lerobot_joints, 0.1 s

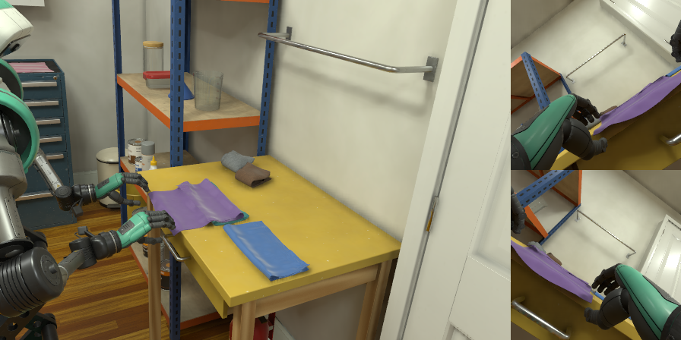R joints 12 55 -68 119 -82 -63 116, 418 -130 867, 85 12 -51, 51 7 86, 38, tips 15 20 124, 21 73 125, 4 73 126, -13 74 121, -27 76 110. L joints 29 52 -85 116 -76 -71 115, 426 104 869, 86 -12 -49, -49 7 -87, 38, tips 15 -20 124, 21 -73 125, 4 -73 125, -12 -74 122, -28 -76 109. Torso joints 282. Base. Camera 63 -1183 1515, 48 79 -38, 87 -49 7
{"right_j1.pos": 11.9, "right_j2.pos": 54.6, "right_j3.pos": -67.6, "right_j4.pos": 118.7, "right_j5.pos": -81.5, "right_j6.pos": -63.1, "right_j7.pos": 116.1, "right_grip.pos": 40, "right_thumb_x.pos": 15.1, "right_thumb_y.pos": 20.2, "right_thumb_z.pos": 124.3, "right_index_x.pos": 20.9, "right_index_y.pos": 73.2, "right_index_z.pos": 125.4, "right_middle_x.pos": 3.7, "right_middle_y.pos": 73.4, "right_middle_z.pos": 125.5, "right_ring_x.pos": -12.7, "right_ring_y.pos": 74.0, "right_ring_z.pos": 121.5, "right_little_x.pos": -27.4, "right_little_y.pos": 76.2, "right_little_z.pos": 109.6, "left_j1.pos": 28.6, "left_j2.pos": 52.0, "left_j3.pos": -85.2, "left_j4.pos": 116.4, "left_j5.pos": -76.4, "left_j6.pos": -71.3, "left_j7.pos": 115.3, "left_grip.pos": 40, "left_thumb_x.pos": 14.9, "left_thumb_y.pos": -20.0, "left_thumb_z.pos": 124.1, "left_index_x.pos": 21.3, "left_index_y.pos": -73.2, "left_index_z.pos": 124.9, "left_middle_x.pos": 4.0, "left_middle_y.pos": -73.5, "left_middle_z.pos": 125.1, "left_ring_x.pos": -12.5, "left_ring_y.pos": -73.7, "left_ring_z.pos": 121.8, "left_little_x.pos": -27.5, "left_little_y.pos": -75.7, "left_little_z.pos": 109.2, "t1.pos": 282.0, "forward.pos": 0.0, "left.pos": 0.0, "turn_left.pos": 0.0}

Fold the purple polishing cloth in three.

{"right_j1.pos": 13.2, "right_j2.pos": 53.2, "right_j3.pos": -67.0, "right_j4.pos": 116.1, "right_j5.pos": -81.0, "right_j6.pos": -61.5, "right_j7.pos": 116.9, "right_grip.pos": 40, "right_thumb_x.pos": 15.0, "right_thumb_y.pos": 20.3, "right_thumb_z.pos": 124.7, "right_index_x.pos": 21.3, "right_index_y.pos": 73.6, "right_index_z.pos": 125.5, "right_middle_x.pos": 3.7, "right_middle_y.pos": 73.5, "right_middle_z.pos": 125.5, "right_ring_x.pos": -12.8, "right_ring_y.pos": 74.0, "right_ring_z.pos": 121.4, "right_little_x.pos": -27.6, "right_little_y.pos": 75.4, "right_little_z.pos": 109.3, "left_j1.pos": 29.5, "left_j2.pos": 50.9, "left_j3.pos": -84.4, "left_j4.pos": 114.0, "left_j5.pos": -75.7, "left_j6.pos": -69.9, "left_j7.pos": 116.3, "left_grip.pos": 40, "left_thumb_x.pos": 14.8, "left_thumb_y.pos": -20.1, "left_thumb_z.pos": 124.1, "left_index_x.pos": 21.3, "left_index_y.pos": -73.2, "left_index_z.pos": 124.9, "left_middle_x.pos": 3.8, "left_middle_y.pos": -73.9, "left_middle_z.pos": 125.2, "left_ring_x.pos": -12.4, "left_ring_y.pos": -73.8, "left_ring_z.pos": 121.9, "left_little_x.pos": -27.1, "left_little_y.pos": -75.9, "left_little_z.pos": 109.0, "t1.pos": 282.0, "forward.pos": 0.1, "left.pos": 0.0, "turn_left.pos": 0.0}
